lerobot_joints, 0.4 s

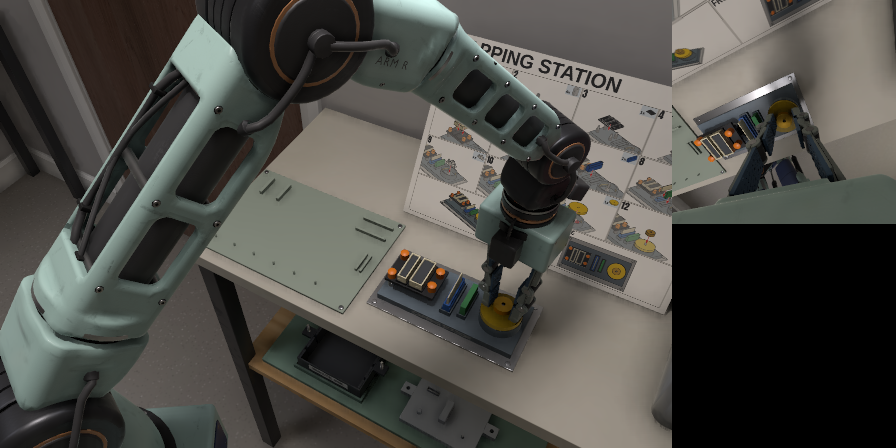R joints 58 41 -5 95 5 44 -22, 280 -465 60, 0 1 -100, -69 -72 -1, 30. Torso joints 333. Base. Camera -205 -255 775, 67 1 -74, -5 -100 -6
{"j1.pos": 58.2, "j2.pos": 41.5, "j3.pos": -5.1, "j4.pos": 95.1, "j5.pos": 5.3, "j6.pos": 44.1, "j7.pos": -22.2, "grip.pos": 22, "t1.pos": 333.2, "forward.pos": 0.0, "left.pos": 0.0, "turn_left.pos": 0.0}

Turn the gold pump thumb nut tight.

{"j1.pos": 66.6, "j2.pos": 41.6, "j3.pos": 6.6, "j4.pos": 95.1, "j5.pos": -5.7, "j6.pos": 44.2, "j7.pos": -62.2, "grip.pos": 22, "t1.pos": 333.3, "forward.pos": 0.2, "left.pos": 0.0, "turn_left.pos": 0.0}
